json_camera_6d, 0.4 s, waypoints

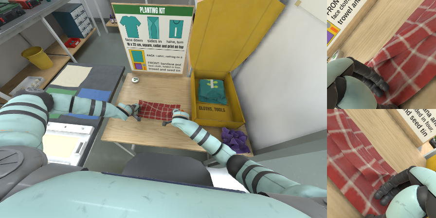R 73 61 726, 1 52 85, 5 -85 52, 25, tips 13 21 104, 17 58 105, 3 58 105. L -170 28 747, 1 53 85, -19 84 -52, 22, tips 12 -22 105, 18 -57 106, 4 -57 105. Base. Head 7 55. Camera 1442, -1 -53 -85
{"right": {"position": [0.073, 0.061, 0.726], "rotation": [-0.999, -0.037, 0.031, 0.048, -0.851, 0.523], "gripper": 0.025, "thumb": [0.013, 0.021, 0.104], "index": [0.017, 0.058, 0.105], "middle": [0.003, 0.058, 0.105]}, "left": {"position": [-0.170, 0.028, 0.747], "rotation": [0.982, 0.157, -0.106, -0.189, 0.835, -0.516], "gripper": 0.022, "thumb": [0.012, -0.022, 0.105], "index": [0.018, -0.057, 0.106], "middle": [0.004, -0.057, 0.105]}, "base": [0.000, 0.000, 0.000], "head": [0.116, 0.967]}

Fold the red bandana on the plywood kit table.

{"right": {"position": [0.073, 0.066, 0.725], "rotation": [-0.999, -0.037, 0.032, 0.048, -0.849, 0.526], "gripper": 0.014, "thumb": [0.013, 0.025, 0.104], "index": [0.017, 0.052, 0.105], "middle": [0.003, 0.051, 0.105]}, "left": {"position": [-0.171, 0.034, 0.746], "rotation": [0.982, 0.156, -0.106, -0.189, 0.832, -0.522], "gripper": 0.008, "thumb": [0.012, -0.029, 0.105], "index": [0.018, -0.047, 0.105], "middle": [0.004, -0.050, 0.105]}, "base": [0.000, 0.000, 0.000], "head": [0.116, 0.968]}
